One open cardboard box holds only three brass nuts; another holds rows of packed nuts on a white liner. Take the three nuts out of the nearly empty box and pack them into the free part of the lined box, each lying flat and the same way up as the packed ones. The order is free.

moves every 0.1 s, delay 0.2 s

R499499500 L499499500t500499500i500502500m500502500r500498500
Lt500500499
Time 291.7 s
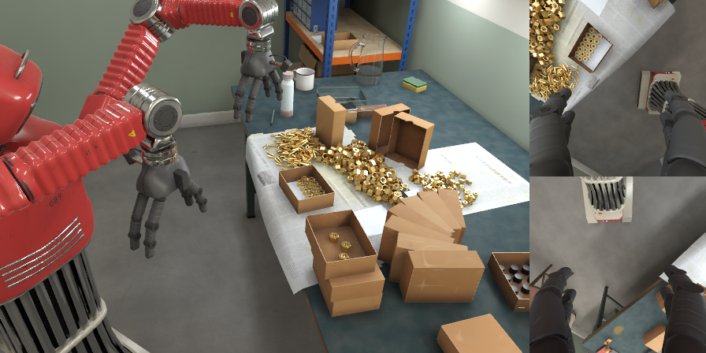C535 R456639412500600500554500584126t518426647i518574647m482574647r482426647e393594361 L496631521500600500446500416126t518574647i518426647m482426647r482574647e424586560

Li500515504m500515504r500485504
Lt500499500i500515504m500515504r500485504
Lt500497501i500515504m500515504r500485504
Lt500496501i500515503m500514503r500485503
Li500515502m500511501r500485502
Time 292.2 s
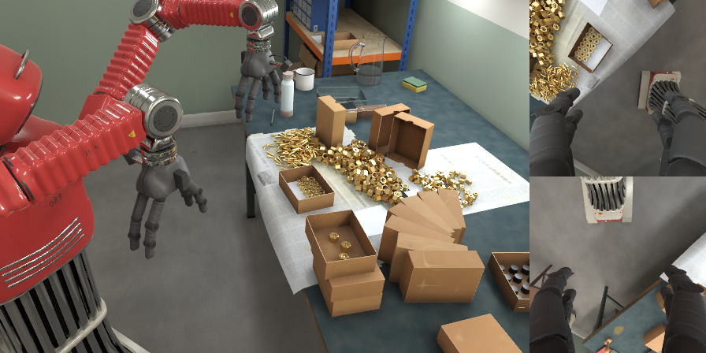C535 R456639412500600500554500584126t518426647i518574647m482574647r482426647e393594361 L495631521500600500446500416120t518574646i518437649m482437649r482563649e424586560

Lt500497500i500515501m500508500r500485501
Lt500496500i500515500m500505499r500485500
Lt500494500i500515499m500505499r500485499
Lt500492500i500515499m500506499r500485499
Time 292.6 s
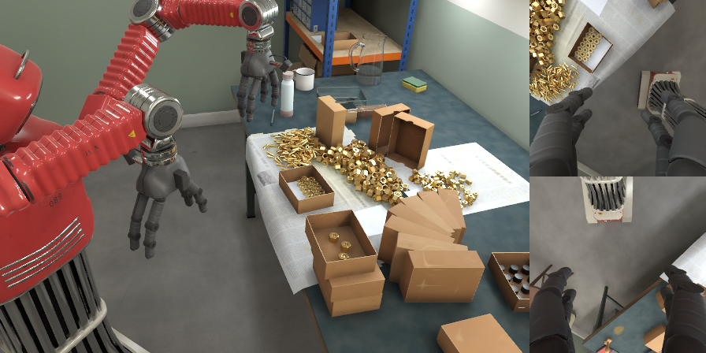C535 R456639412500600500554500584126t518426647i518574647m482574647r482426647e393594361 L495631521500600500446500416099t518569647i518455652m482451652r482545652e424586560

Lt500490500i500515498m500506499r500485498
Lt500490500i500514498m500506499r500486498
Li500514497m500505499r500486497
Li500514496m500505498r500486496
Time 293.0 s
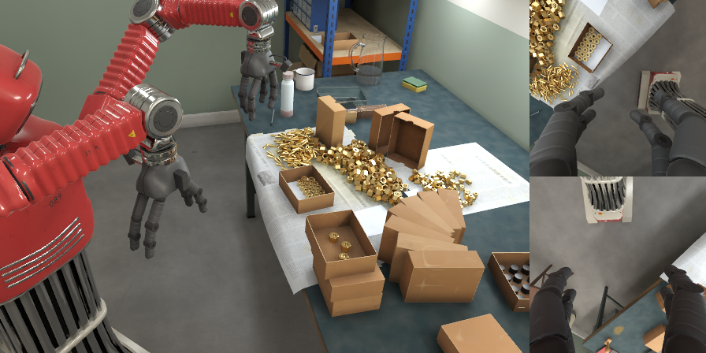C535 R456639412500600500554500584126t518426647i518574647m482574647r482426647e393594361 L495631521500600500446500416067t518558647i518475651m482459650r482525651e424586560

L499498501i500514496m500504499r500486496
L499497501i500511496m500504499r500487495
Li500508496m500504498r500487494
Lm500504498r500487494
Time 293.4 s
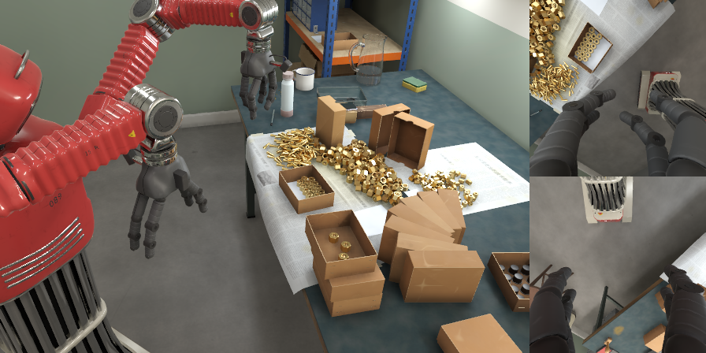C535 R456639412500600500554500584126t518426647i518574647m482574647r482426647e393594361 L495631521500600500446500416046t518553647i518491647m482465649r482509647e424586560

Lr500488493
Lr500488492
Lr500489492
L499499501500499500500r500491493
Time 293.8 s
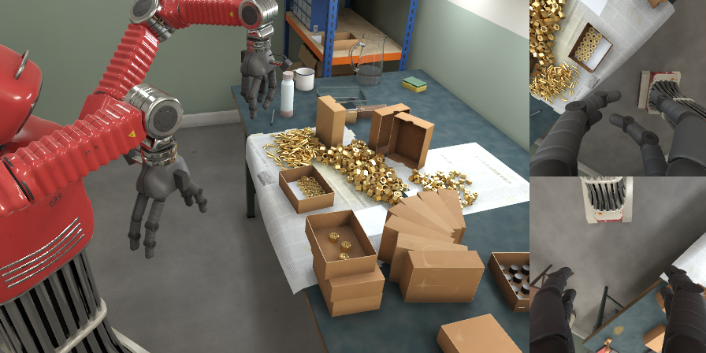C535 R456639412500600500554500584126t518426647i518574647m482574647r482426647e393594361 L495631521500600500446500416040t518553647i518497643m482469647r482494639e424586560

L501501503499498499500r500493494
L503503505497496499500r500496495e502511509
L505505506496493498500r500497496e505518513
L508507507495491498500r500498496e506522515
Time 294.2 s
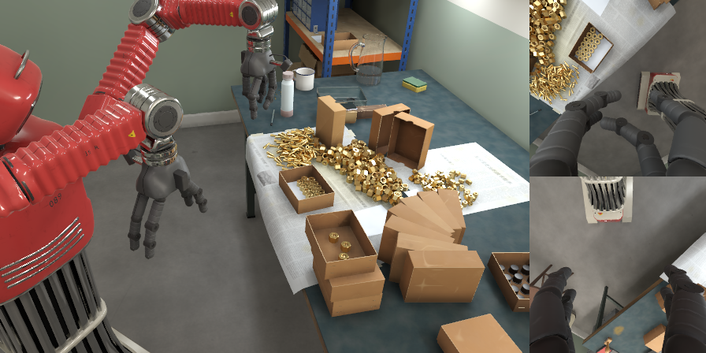C535 R456639412500600500554500584126t518426647i518574647m482574647r482426647e393594361 L496631522501600499448500415040t518553647i518497643m482469647r482483630e424586560

L509509507494489498500r500498496e507526515
L511511507493487498500r500499496e509531516
L513513505493486498500r500499496e511535516
L515515503492485498500r500499496e514537514
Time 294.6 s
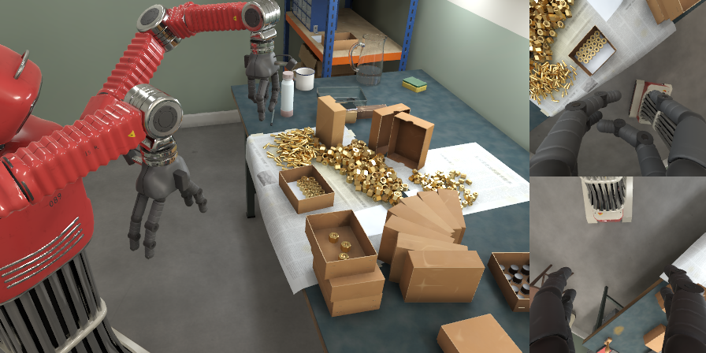C535 R456639412500600500554500584126t518426647i518574647m482574647r482426647e393594361 L499635524504600491460494409040t518553647i518497643m482469647r482480625e427595566

L516516500491484498500r500499496e515541512
L518517496490483498500r500499496e518544509
R500498501 L519516491489483499500r500499496e520544505
L519514488489484500500r500499496e522543500
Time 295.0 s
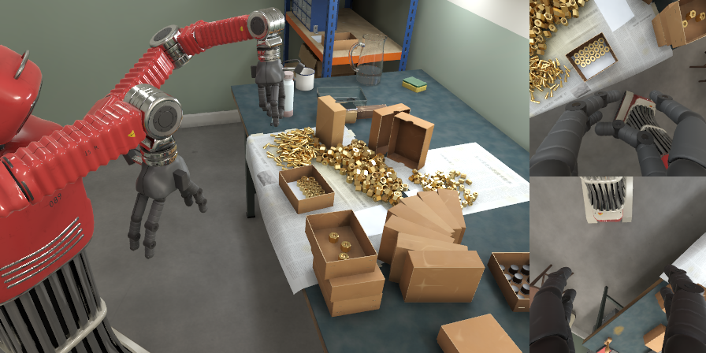C535 R455639412500600500554500584126t518426647i518574647m482574647r482426647e393594361 L506642525510598481481483403040t518553647i518497643m482469647r482479620e432611572

L519513484490485501500r500499496e522541496
L519512481490486501500r500499496e523538492
L517509480491487501500r500499496e520533491
L515507479491488501500r500500496e519530489
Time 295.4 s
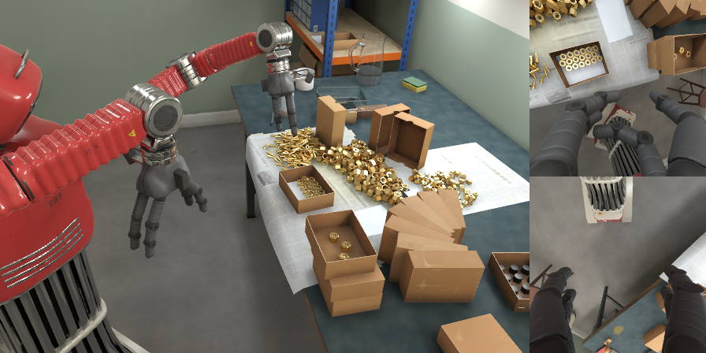C535 R456639412500600500554500584126t518426647i518574647m482574647r482426647e393594361 L514647520515594470501469405040t518553647i518497643m482469647r482478616e441629572

L514504478492490501500r500500496e519526488
L512502480493492501500r500500496e516522487
L510500482494493501500r500500496e514515488
L507501486495494501500t500498500r500500496e510511491
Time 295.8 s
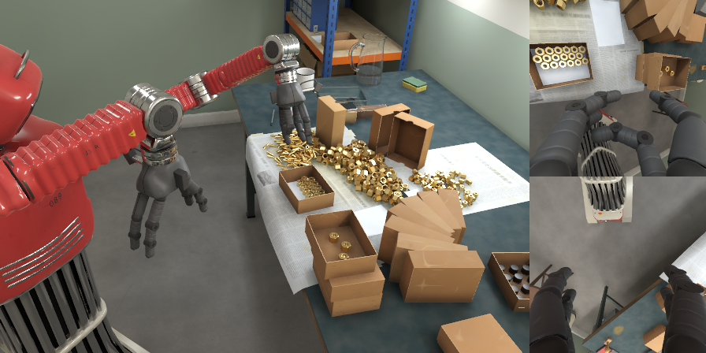C535 R456639412500600500554500584126t518426647i518574647m482574647r482426647e393594361 L521651510519590460519457412040t518553647i518497643m482469647r482477610e449642568

L504500490497496500500t500497499r500500496
L502499495498498500500t500496499r500500496
Lt500497499r500500496
Lt500497499r500500496
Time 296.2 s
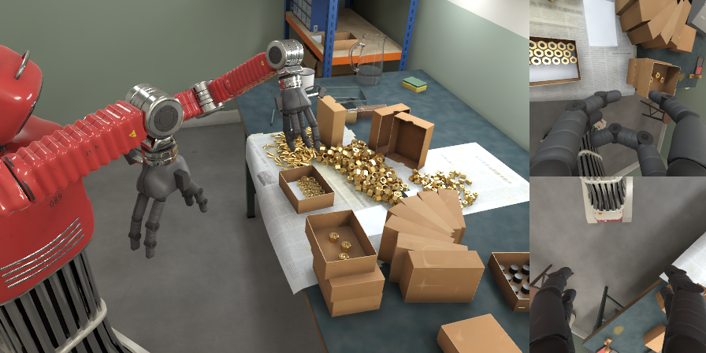C535 R456639412500600500554500584126t518426647i518574647m482574647r482426647e393594361 L524652504521587456525452416038t518551647i518497643m482469647r482477606e454647564

Lt500498499r500501496
Lt500498499r500501496
L499498499500499500500t500499499r500501497
L500499496500495501500t500499499r500500498
L502499492500490502500t500499499r500500499
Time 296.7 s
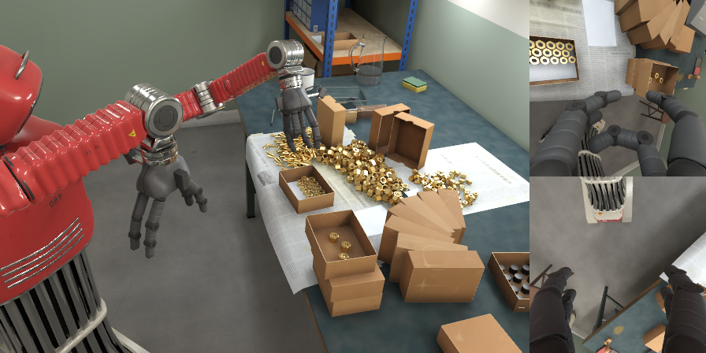C535 R456639412500600500554500584126t518426647i518574647m482574647r482426647e393594361 L524652504521587456526451417034t518547645i518497643m482469647r482478600e454647563

L503500487499485503500t500498499
L503500485499483504500t500498499
L503501484499482504500t500498499
L504501484499482504500t500498499
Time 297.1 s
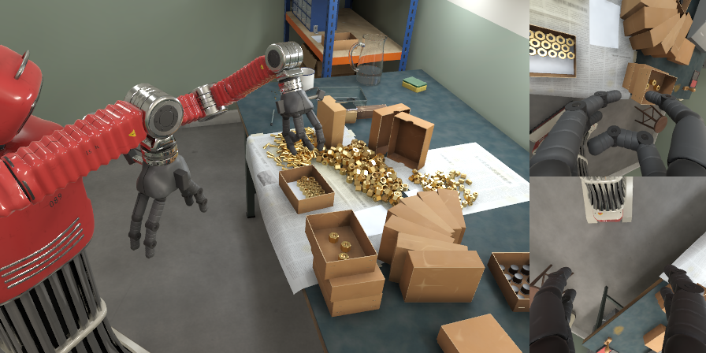C535 R456639412500600500554500584126t518426647i518574647m482574647r482426647e393594361 L526652500525588459541452422032t518545644i518497643m482469647r482478598e456649561

L504502484499481504500t500498499
L504502484499481504500
L503502485499482503500
L504502485499482503500e509501488
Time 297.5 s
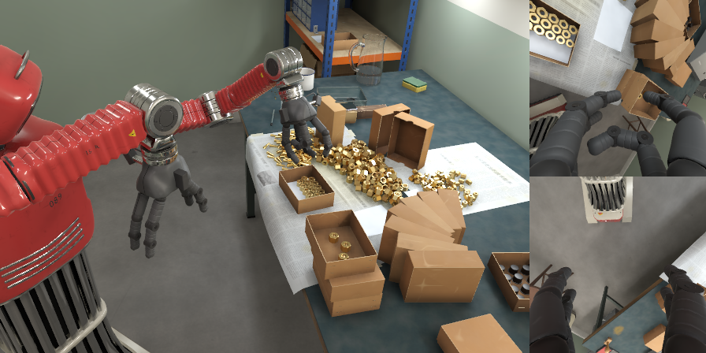C535 R456639412500600500554500584126t518426647i518574647m482574647r482426647e393594361 L527653494529589464560454435030t518542642i518497643m482469647r482478598e461652556

L504502485499481504500e510498487
L504501485499482504500e511498485
L503502484499482504500e510498486
L504502485499482504500e509495487
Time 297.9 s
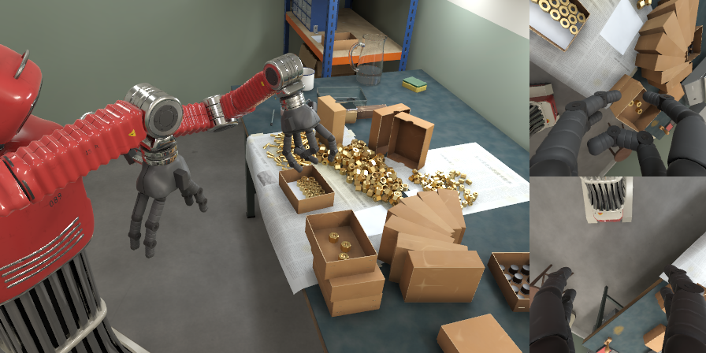C535 R456639412500600500554500584126t518426647i518574647m482574647r482426647e393594361 L530655487533590472580458457029t518542642i518497643m482469647r482478598e465652550

L504502485499481504500e509493487
L504502485499481504500e509493486
L504502484499482504500e510493484
L504502484499482503500e509492485
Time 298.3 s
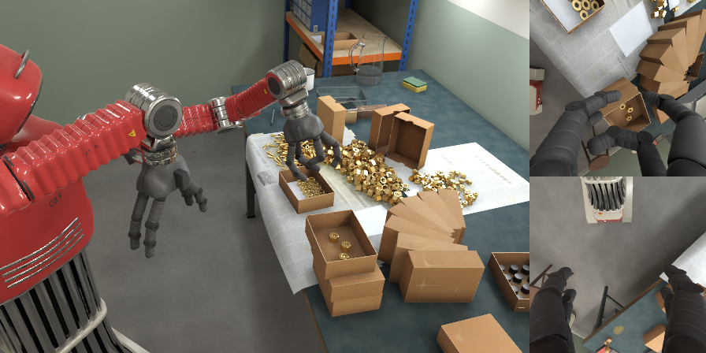C535 R456639412500600500554500584126t518426647i518574647m482574647r482426647e393594361 L531656482534592479589462477029t518542642i518497643m482469647r482478598e469651544

L504502485500482503500e509492484
L504502485499481504500e509490483
L504502484499482504500e508491483
L504502484499482504500e508489482
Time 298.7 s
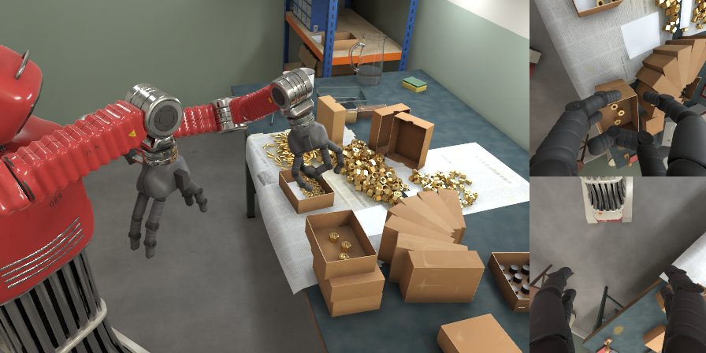C535 R456639412500600500554500584126t518426647i518574647m482574647r482426647e393594361 L534658474533594488594467505029t518542642i518497643m482469647r482478598e473647538

L504502485499482503500e507490483
L504502485499482503500e507490482
L504502485499482504500e507490480
L504502485499481504500e507488479
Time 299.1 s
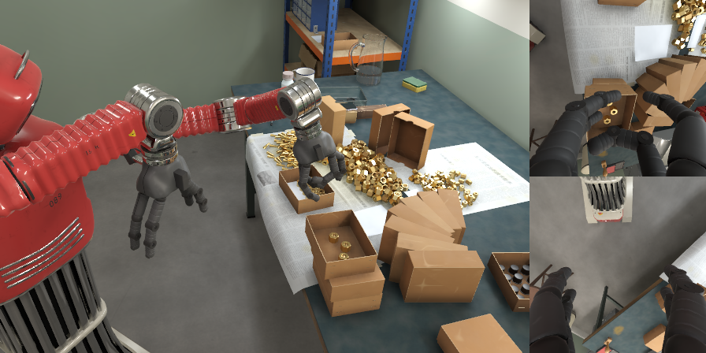C535 R456639412500600500554500584126t518426647i518574647m482574647r482426647e393594361 L536659469530595494592472528029t518542642i518497643m482469647r482478598e476643530

L504502485499481504500e506488479
L504502485499482503500e505488480
L504502484499482503500e505487478
L505502484499482503500e504487478
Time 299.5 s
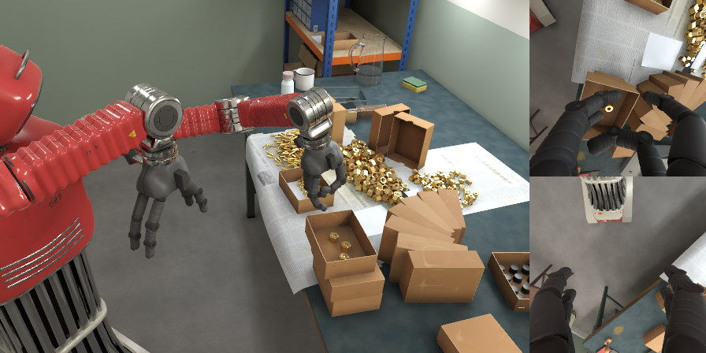C535 R456639412500600500554500584126t518426647i518574647m482574647r482426647e393594361 L538661462525597501583478552029t518542642i518497643m482469647r482478598e479639522

L505502485499482504500e503487477
L504502486499482504500e503489476
L504501485499481504500e502492474
L504502485499482503500
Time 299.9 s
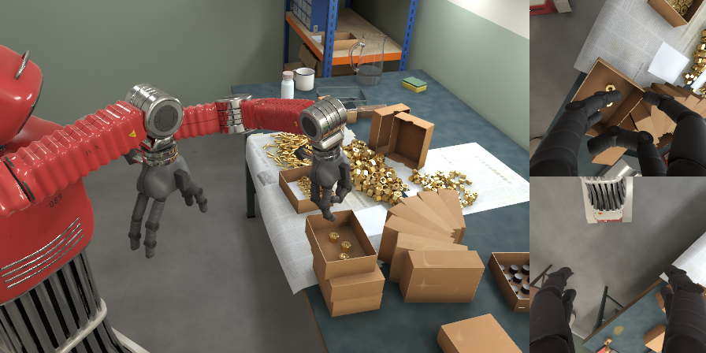C535 R456639412500600500554500584126t518426647i518574647m482574647r482426647e393594361 L540663455518598506565484574029t518542642i518497643m482469647r482478598e481633513

L505502484499482503500
L504502486499483503500
L503501489499486503500
L502501493499490502500
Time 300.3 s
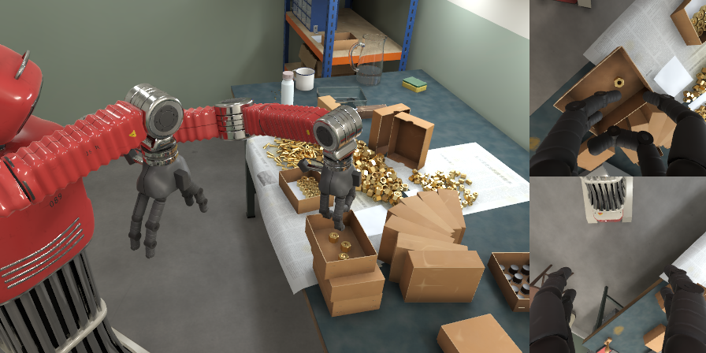C535 R456639412500600500554500584126t518426647i518574647m482574647r482426647e393594361 L542664449510599509544488589029t518542642i518497643m482469647r482478598e481631502

L501500496
hold
L499498500
hold
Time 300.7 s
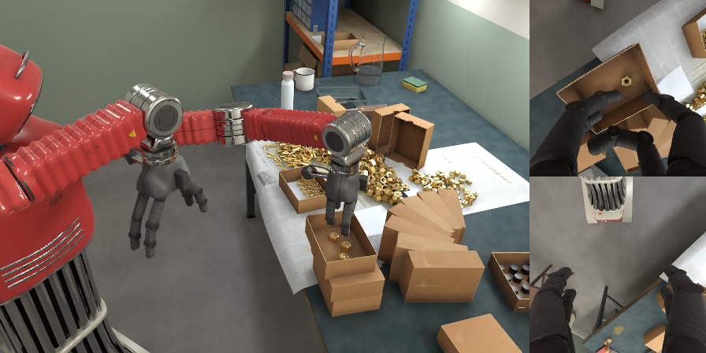C535 R456639412500600500554500584126t518426647i518574647m482574647r482426647e393594361 L543665446506599509533490594029t518542642i518497643m482469647r482478598e481630494

Lm500508501
Lm500513498
Lm500514497
Lm500513496
Lm500513496
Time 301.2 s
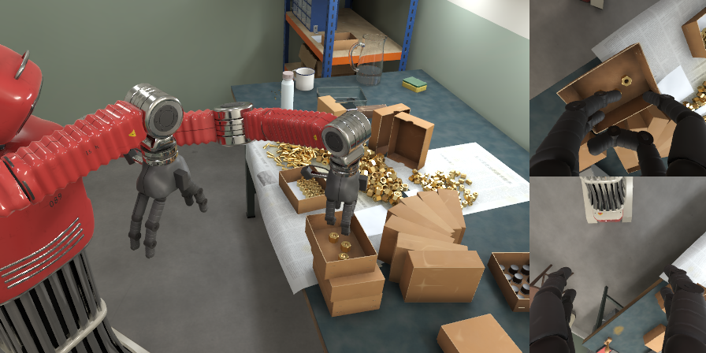C535 R456639412500600500554500584126t518426647i518574647m482574647r482426647e393594361 L543665446507599509533490594029t518542642i518497643m482475647r482478598e481630494

Lm500513495
Lt500501501m500512495
Lm500512494
Lt500501501m500512493
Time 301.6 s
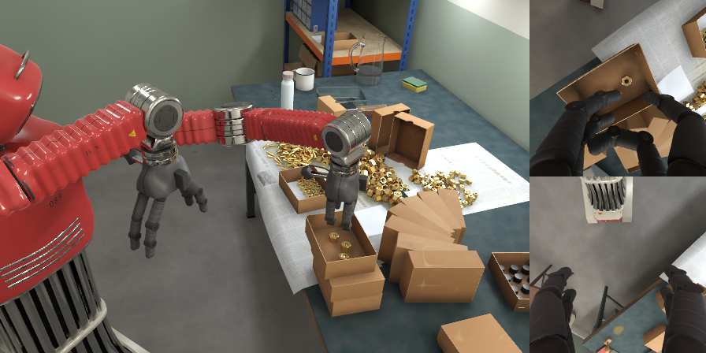C535 R456639412500600500554500584126t518426647i518574647m482574647r482426647e393594361 L543665446507599509533490594029t518542642i518497643m482489643r482478598e481630494

Lm500511493
Lt500501500m500511492
Lm500510492
Lm500510492
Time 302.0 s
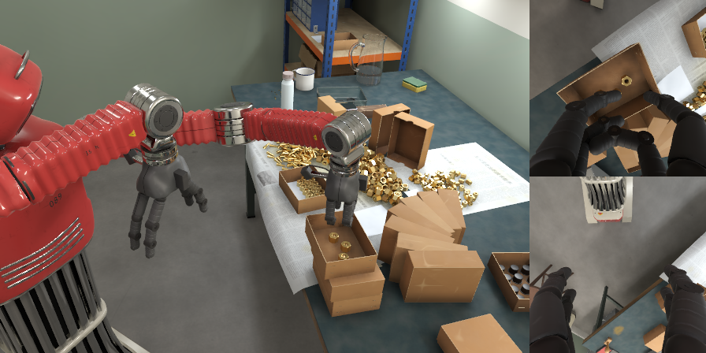C535 R456639412500600500554500584126t518426647i518574647m482574647r482426647e393594361 L543665446507599509533490594030t518543643i518497643m482503635r482479598e481630494

L500501501m500510491
L501510504m500509492
L502520505500501500500m500508492
L501525504m500508492
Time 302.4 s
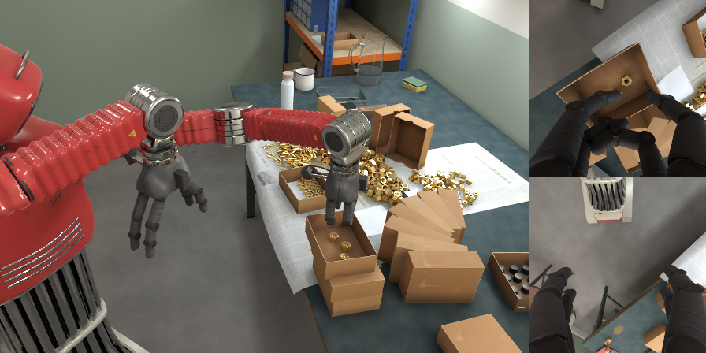C535 R456639412500600500554500584126t518426647i518574647m482574647r482426647e393594361 L543665446507599509533490594031t518544643i518497643m482509629r482481598e481630494

L500527502m500508492
L499525501m500508492
L499523501m500508492
L499517501m500508492
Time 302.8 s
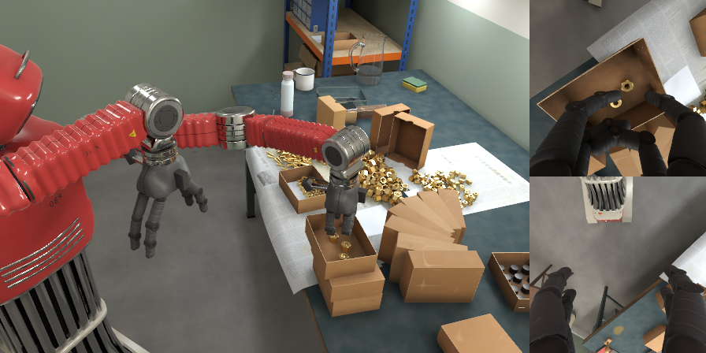C535 R456639412500600500554500584126t518426647i518574647m482574647r482426647e393594361 L544675447507599509534490593031t518544643i518497643m482510626r482481597e482636497

L499512500m500508492
L500507500
L499504500
Lm500508492
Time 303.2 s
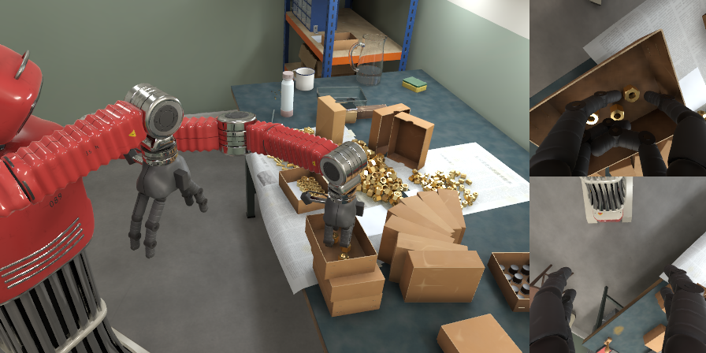C535 R456639412500600500554500584126t518426647i518574647m482574647r482426647e393594361 L544683447507599509534490593031t518544643i518497643m482510626r482481597e482640499

hold
Li500501500
L500498501m500508492
Lt500492499i500506496
hold
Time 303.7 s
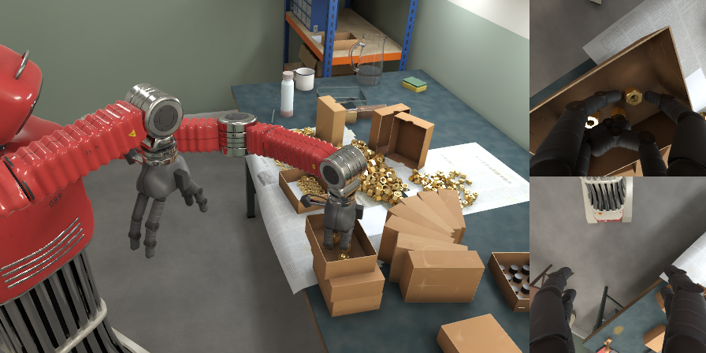C535 R456639412500600500554500584126t518426647i518574647m482574647r482426647e393594361 L543685447507599509534490593031t518544643i518497643m482510625r482481597e482641499

Li500505496
Li500504496
Lt500497498i500504496
Lt500499498i500505496
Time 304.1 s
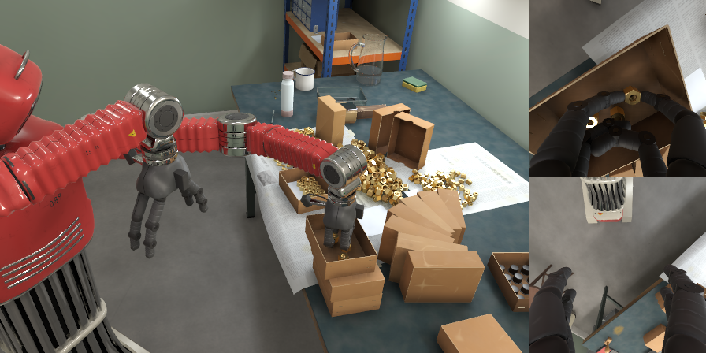C535 R456639412500600500554500584126t518426647i518574647m482574647r482426647e393594361 L544685447507599509534490593019t518537642i518502640m482510625r482481597e482640499

Li500505495
Li500506494
Li500507494
Li500507495
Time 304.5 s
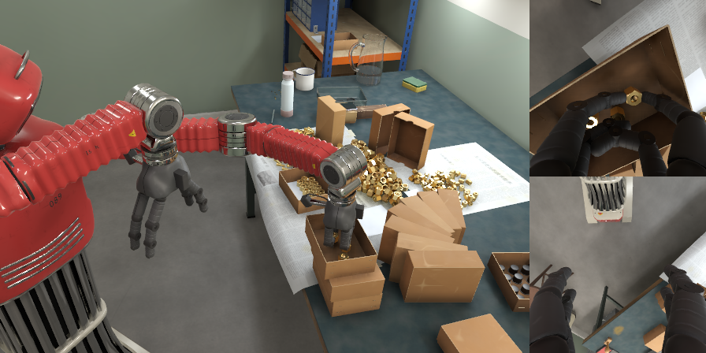C535 R456639412500600500554500584126t518426647i518574647m482574647r482426647e393594361 L544685447507599509534490593018t518538641i518504637m482510625r482481597e482640499

hold
hold
L499493500
L499487500
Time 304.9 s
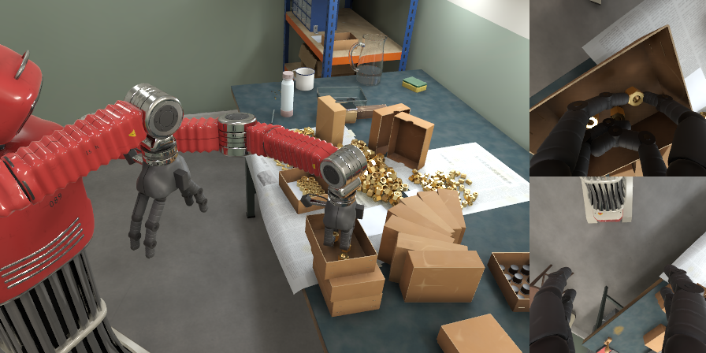C535 R456639412500600500554500584126t518426647i518574647m482574647r482426647e393594361 L544685447507599509534490593017t518539641i518506634m482510625r482481597e482641499

L499478500
L499471501
L499465501
L499465501
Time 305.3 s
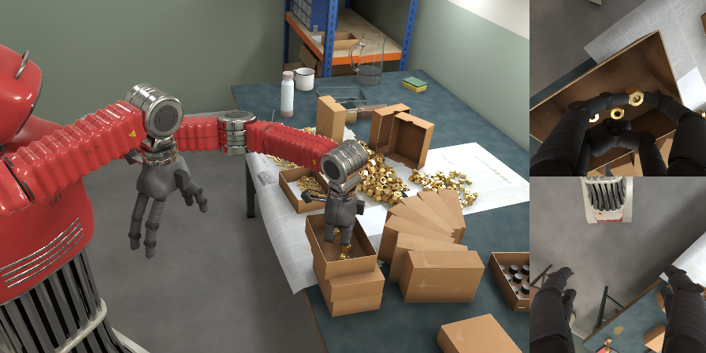C535 R456639412500600500554500584126t518426647i518574647m482574647r482426647e393594361 L544681447507599509534490593017t518539641i518507634m482510625r482481597e482638499

L499477500
hold
hold
hold
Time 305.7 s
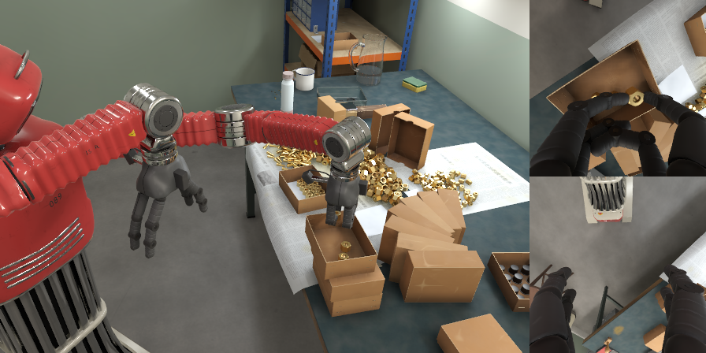C535 R456639412500600500554500584126t518426647i518574647m482574647r482426647e393594361 L544669447507599508534490593017t518539641i518507634m482510625r482481597e482632496

L497497514500497499500
L495496529500494499500
L492496545500491500500e498498544
L491497552501489500500e494496549
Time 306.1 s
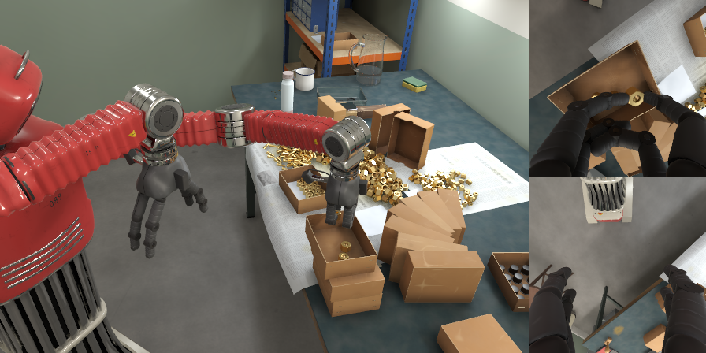C535 R456639412500600500554500584126t518426647i518574647m482574647r482426647e393594361 L543669448507599509533489594017t518539641i518507634m482510625r482481597e482632498

L490499556501488500500e490494553
L490502558500487500500e489498550
L490505557500487501500
L491505556501488500500
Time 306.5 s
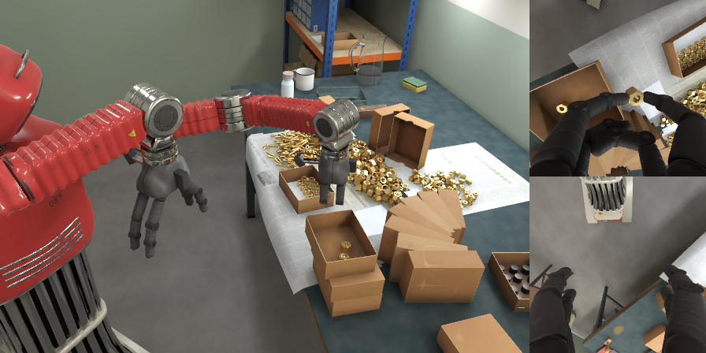C535 R456639412500600500554500584126t518426647i518574647m482574647r482426647e393594361 L541668466507599510521488597017t518539641i518507634m482510625r482481597e479631518

L490509556501488500500
L491511556501488500500
L491514553501489500500
L490517553501489500500
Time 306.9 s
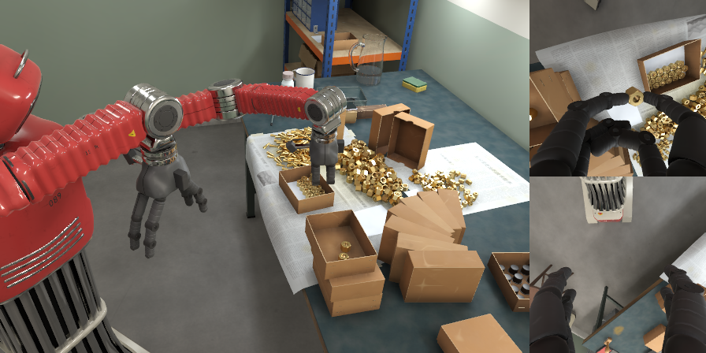C535 R456639412500600500554500584126t518426647i518574647m482574647r482426647e393594361 L537671489505599512503488599017t518539641i518507634m482510625r482481597e473634537

L491520551500489500500
L492523550500489500500
L492526548501489500500
L492527545501490500500
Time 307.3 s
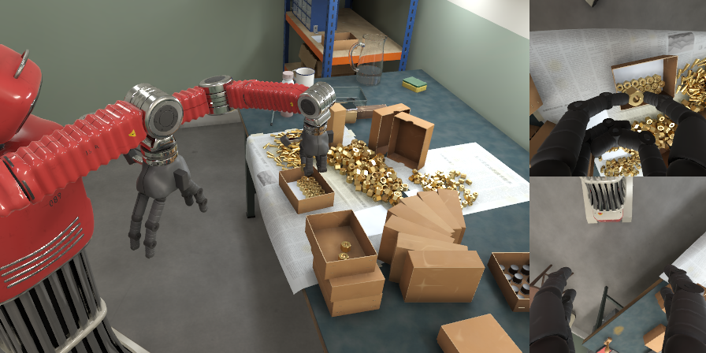C535 R456639412500600500554500584126t518426647i518574647m482574647r482426647e393594361 L533678512503599514486487598017t518539641i518507634m482510625r482481597e464638552

L493525538501492500500
L495518526500495500500
L497509513
L499502504500499500500
